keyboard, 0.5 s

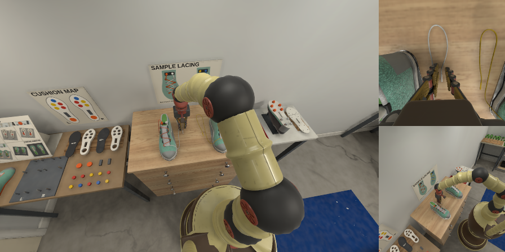R -41 756 534, 0 100 1, 99 0 15, 18. Camera 1735, 1 82 58, 100 -1 0

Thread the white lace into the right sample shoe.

> f11 s4 x9
